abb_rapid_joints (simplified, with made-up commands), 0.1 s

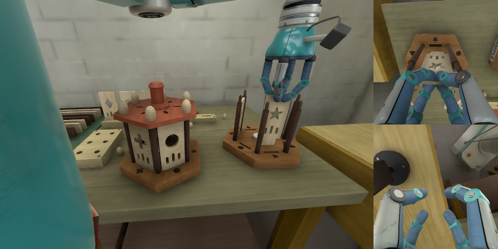R joints 81 75 -59 117 103 -98 -25, 421 -284 235, -1 -1 -100, 5 100 -1, 39, tips 0 -26 123, 26 0 123, 0 26 123, -26 0 123. L joints 85 53 -71 96 92 -89 69, 514 198 164, 3 0 -100, -99 -14 -3, 5, tips 0 9 122, 10 0 123, 0 -9 123, -9 0 123. Torso joints 421. Base. Head 52 24. Camera 156 72 248, 56 72 -42, 78 -62 -2
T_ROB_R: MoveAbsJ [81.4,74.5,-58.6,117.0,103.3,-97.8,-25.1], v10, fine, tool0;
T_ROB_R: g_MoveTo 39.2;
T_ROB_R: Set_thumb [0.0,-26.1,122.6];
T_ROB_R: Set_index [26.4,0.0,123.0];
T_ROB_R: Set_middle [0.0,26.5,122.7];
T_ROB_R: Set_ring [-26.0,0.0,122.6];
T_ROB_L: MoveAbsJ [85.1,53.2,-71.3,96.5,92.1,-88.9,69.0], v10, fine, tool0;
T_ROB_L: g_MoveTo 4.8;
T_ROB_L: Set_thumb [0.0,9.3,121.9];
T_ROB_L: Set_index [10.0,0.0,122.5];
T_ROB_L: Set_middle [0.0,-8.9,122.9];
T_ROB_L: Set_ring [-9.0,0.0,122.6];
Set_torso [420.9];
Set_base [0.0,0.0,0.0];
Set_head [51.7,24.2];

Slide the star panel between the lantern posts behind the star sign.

T_ROB_R: MoveAbsJ [80.5,74.3,-59.1,117.2,102.4,-97.0,-25.1], v40, fine, tool0;
T_ROB_R: g_MoveTo 39.0;
T_ROB_R: Set_thumb [0.0,-26.2,122.6];
T_ROB_R: Set_index [25.8,0.0,122.9];
T_ROB_R: Set_middle [0.0,26.1,122.7];
T_ROB_R: Set_ring [-26.1,0.0,122.6];
T_ROB_L: MoveAbsJ [82.8,53.3,-70.3,95.6,92.9,-86.7,67.4], v100, fine, tool0;
T_ROB_L: g_MoveTo 0.0;
T_ROB_L: Set_thumb [0.0,-11.4,106.3];
T_ROB_L: Set_index [-20.2,0.0,97.2];
T_ROB_L: Set_middle [0.0,22.2,96.8];
T_ROB_L: Set_ring [22.0,0.0,97.1];
Set_torso [428.5];
